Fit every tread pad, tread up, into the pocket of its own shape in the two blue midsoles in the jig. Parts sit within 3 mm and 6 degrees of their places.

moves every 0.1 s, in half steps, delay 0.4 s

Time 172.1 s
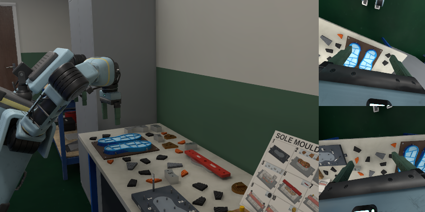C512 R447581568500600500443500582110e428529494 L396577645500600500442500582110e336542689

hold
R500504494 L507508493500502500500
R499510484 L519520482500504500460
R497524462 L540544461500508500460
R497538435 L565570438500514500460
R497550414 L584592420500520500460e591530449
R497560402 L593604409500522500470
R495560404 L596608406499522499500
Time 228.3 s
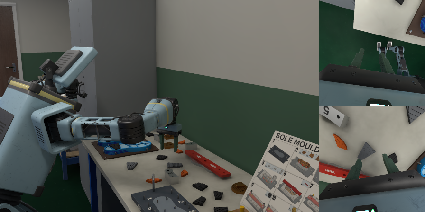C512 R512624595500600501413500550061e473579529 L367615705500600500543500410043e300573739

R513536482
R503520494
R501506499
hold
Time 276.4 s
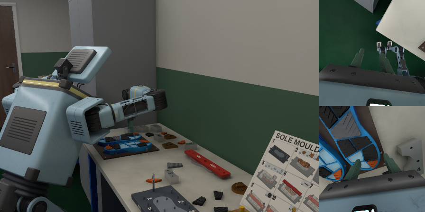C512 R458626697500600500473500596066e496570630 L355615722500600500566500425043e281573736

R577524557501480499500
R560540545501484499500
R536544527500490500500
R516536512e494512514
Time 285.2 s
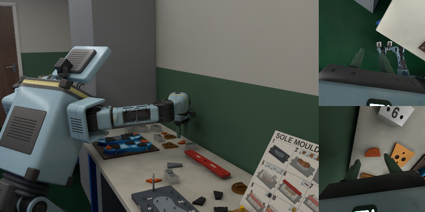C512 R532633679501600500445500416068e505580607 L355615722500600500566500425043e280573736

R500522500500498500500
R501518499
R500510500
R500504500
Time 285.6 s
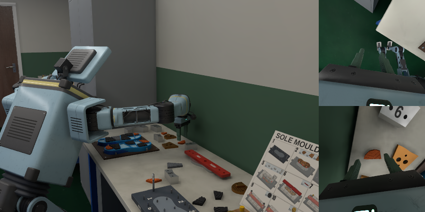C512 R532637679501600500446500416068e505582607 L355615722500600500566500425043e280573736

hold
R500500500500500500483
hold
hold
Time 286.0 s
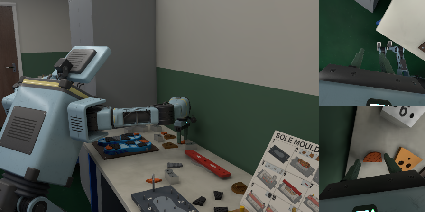C512 R532641679501600500447500415068e505584607 L355615722500600500566500425043e280573736

R500500500500500500493
hold
hold
R500480500500500500505
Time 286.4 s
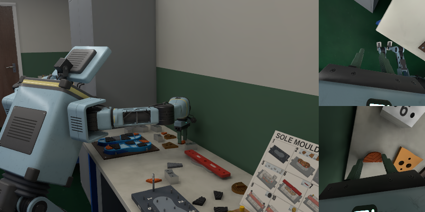C512 R532641679501600500447500415054e505584607 L355615722500600500566500425043e280573736

R497456500500502500500
R486432499500508500500
R468422497500518500500e500464489
R435442494500534500500e501470477
R406472492500550500500e503488473
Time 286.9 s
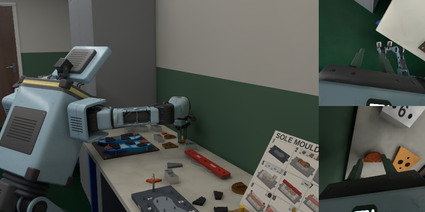C512 R532637679501600500446500416054e505582607 L355615722500600500566500425043e281573736

R389492491500560500500e501496475
R380498491501566501500e499496482
R376498489501568501500e500496489
R373500489500568503500e498494504
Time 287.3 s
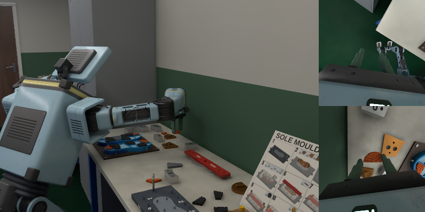C512 R521625678501600500431501427054e505577604 L355615722500600500566500425043e281573736

R372500490500568503500e498492513
R374500491500568503500e496486522
R377498491501566501500
R376500489501566501500
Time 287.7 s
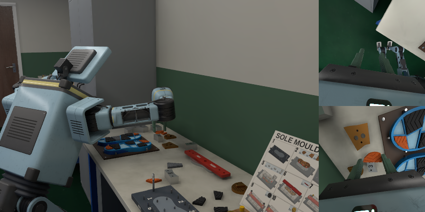C512 R492624675501600500403501475054e505576600 L355615722500600500566500425043e281573736

R374502491500566503500
R376500492500566503500e482472566
R374498491500566503500e471458575
R373498489500568503500e463456583
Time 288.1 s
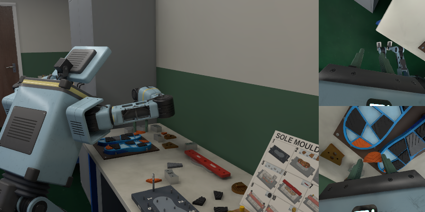C512 R469624673501600500402501518054e505573604 L355615722500600500566500425043e281573736

R376502489500566503500
R389512491500558503500
R407520493500550503500
R441530495500532503500
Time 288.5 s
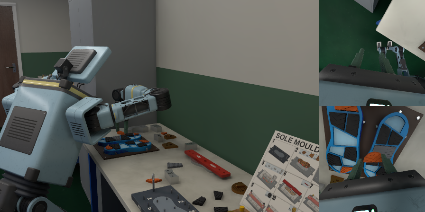C512 R439624669501600500427501568054e499565622 L355615722500600500566500425043e281573736

R470534497500514500500
R489522500500506500500
hold
R500500500
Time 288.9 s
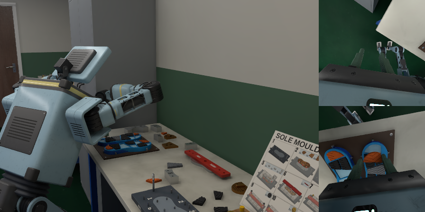C512 R421628668500600500454500589054e491562635 L355615722500600500566500425043e281573736

hold
R500502500
R503506500
R504510502
R503510500
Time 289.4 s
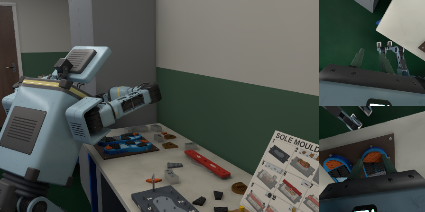C512 R418631667500600500458500591054e489563640 L355615722500600500566500425043e281573736

R500508500
R500508500
R500506500
R500504500
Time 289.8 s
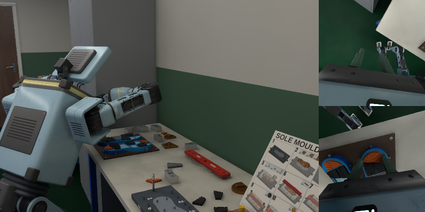C512 R419633668500600500458500591054e489564640 L355615722500600500566500425043e281573736

R500502500500500500510
R500502500500500500507
hold
hold
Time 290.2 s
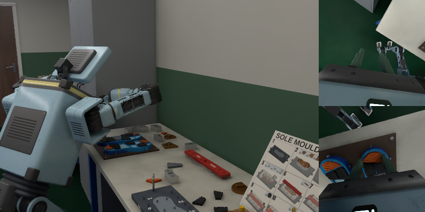C512 R419634668500600500458500591054e489565640 L355615722500600500566500425043e280573736

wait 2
R501480501e499482493
R507460505501496501506
R525448515500486500500
R550450530500474500500
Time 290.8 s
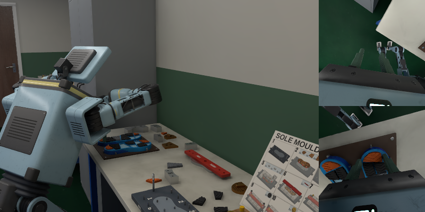C512 R419635667500600500458500591061e489565640 L355615722500600500566500425043e281573736

R577468548500460500500
R598492559500450500500
R609502565501444499500e523528468
R612504568501440499500e515522478
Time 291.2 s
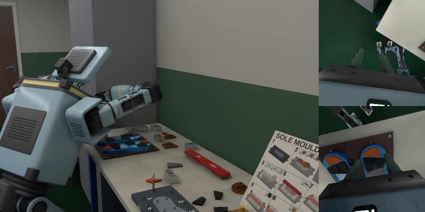C512 R421628669500600500454500589067e490561636 L355615722500600500566500425043e281573736

R615502568500440497500e510520488
R615504568500440497500e506520497
R613502570501440499500e501520507
R613504570501438499500e495518521
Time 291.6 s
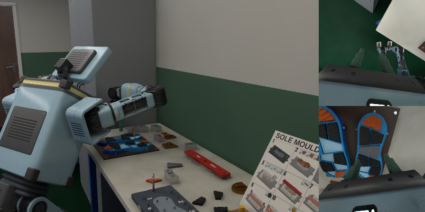C512 R444623683500600500422500563067e497567627 L355615722500600500566500425043e281573736

R615502571500438497500e489514529
R612502571500440497500e481510542
R606504565501444499500e480512549
R599504561501446499500e471512554
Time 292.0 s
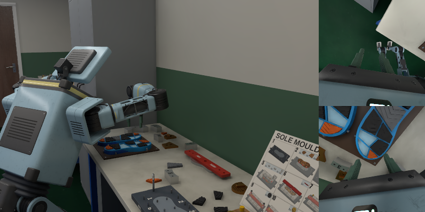C512 R465623696499600500404500528067e498570627 L355615722500600500566500425043e281573736

R587516556500452497500e464518561
R574532548500460497500e459520562
R554542535501470499500e467524550
R529542520501482499500
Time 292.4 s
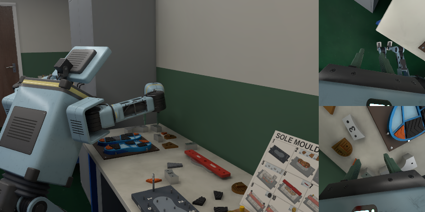C512 R492623713499600500402499479067e493574638 L355615722500600500566500425043e281573736

R509530510
R501512504
hold
hold
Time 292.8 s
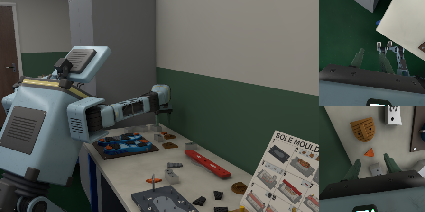C512 R505628722499600500410499456067e486578647 L355615722500600500566500425043e281573736

R500500500500500500482
R500506500
R500514500
R501522501
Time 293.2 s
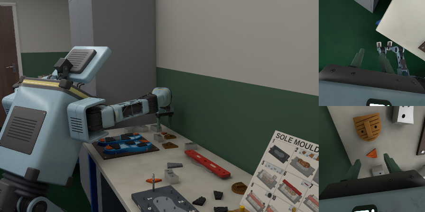C512 R507632723500600500412500453067e485580649 L355615722500600500566500425043e281573736

R501526501500498500500
R499528501
R500524500
R500518500
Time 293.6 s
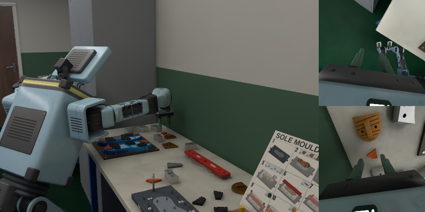C512 R507634723500600500412500453049e485581649 L355615722500600500566500425043e280573736

R500510500
R500504500
hold
R500500500500500500482
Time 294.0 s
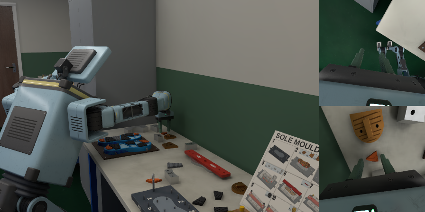C512 R507640723500600500412500452049e485584649 L355615722500600500566500425043e280573736

hold
hold
hold
hold
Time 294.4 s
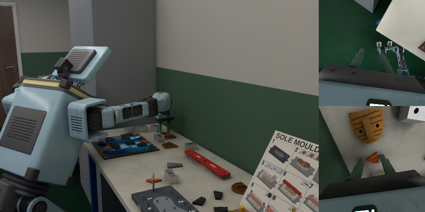C512 R507641723500600500412500452049e485584649 L355615722500600500566500425043e280573736

R500500500500500500495
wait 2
R499478499500502500500
R498454491500506500500
R490424471500522500500
R482410448500540500500e542444437
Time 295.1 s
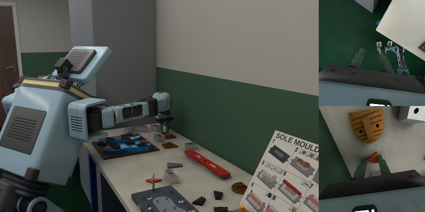C512 R507641723500600500412500452034e485584649 L355615722500600500566500425043e281573736

R476414427500558500500
R468430412500568500500
R464452405500574500500
R463476398499580501500e535482402
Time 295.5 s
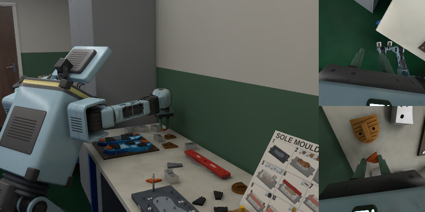C512 R506632720500600500409500459034e488580645 L355615722500600500566500425043e280573736

R463492392499584501500
R461498387499588501500
R458500384500592503500
R455506381500594503500e512508389
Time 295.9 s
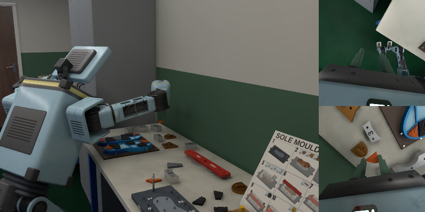C512 R499616702501600501400501506034e499571625 L355615722500600500566500425043e280573736

R457518382499590501500e504512393
R462548397499580501500e500524405
R471570418499564501500
R481564450500540503500
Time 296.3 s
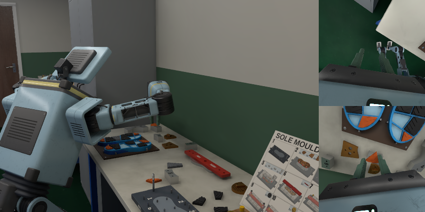C512 R490616675501600501430500572034e505571596 L355615722500600500566500425043e280573736

R491546476499518501500
R498524491500506500500
hold
R500500500500500500500
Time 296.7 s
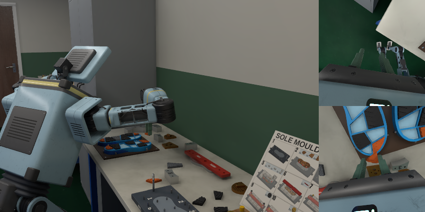C512 R484625656501600500474500596034e505575582 L355615722500600500566500425043e280573736

hold
hold
R500506500
R501510499
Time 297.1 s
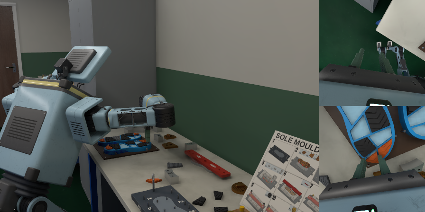C512 R482631653500600500482500598034e505578579 L355615722500600500566500425043e280573736

R501510499
R500508500
R500506500
R500506500
hold
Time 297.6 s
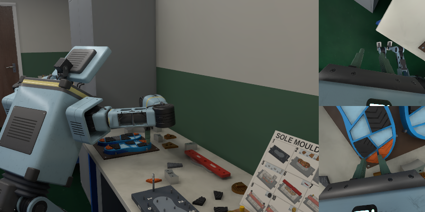C512 R483633653500600500482500598034e505578579 L355615722500600500566500425043e280573736

R500502500500500500510
R500502500500500500507
hold
hold
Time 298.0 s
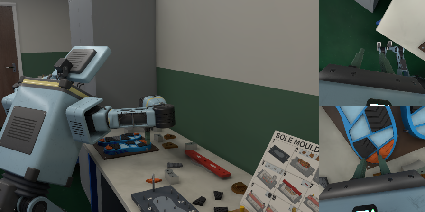C512 R483634653500600500482500598034e505579579 L355615722500600500566500425043e280573736

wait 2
R500482500
R500466500
R500462500
R500468500
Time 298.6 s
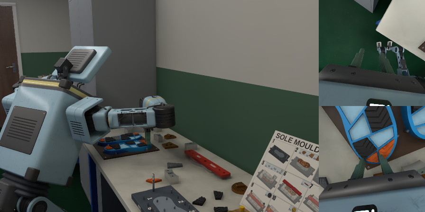C512 R483634653500600500482500598041e505579579 L355615722500600500566500425043e280573736

R501480501
hold
hold
hold
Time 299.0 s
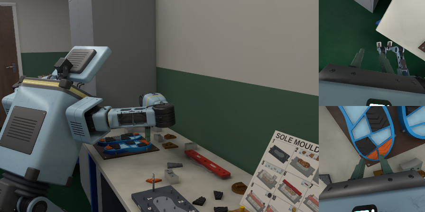C512 R483629653500600500482500598041e505577579 L355615722500600500566500425043e280573736

B499499496
B499497485
B498495469
B496492454
B495490442
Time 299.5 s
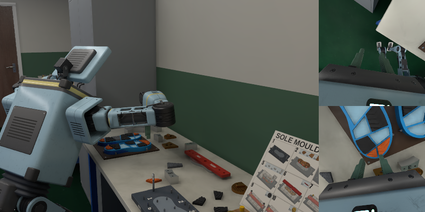C512 R483626653500600500482500598041e505577579 L355615722500600500566500425043e280573736

B495489435
R499500499 B495488431
B495488432
B495489437
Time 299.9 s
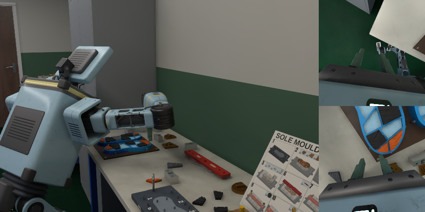C512 R488626637500600500492500600041e501577557 L368615720500600500558500418043e299573742

R500500500 B496491446
B497493459
B498496474
B499498489
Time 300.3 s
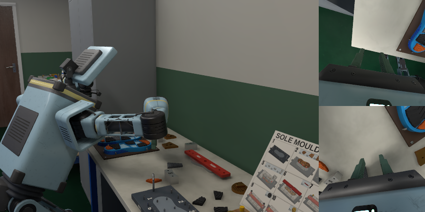C512 R493626605500600500513500599041e490577525 L393615711500600500540500408043e330573747

hold
hold
hold
hold
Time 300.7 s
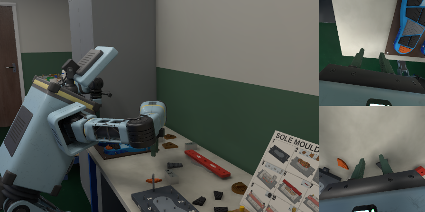C512 R493626588500600500523500597041e483577512 L405615704500600500530500405043e343573747

hold
R501480499
R503462494500500500524
R514452477500502500500
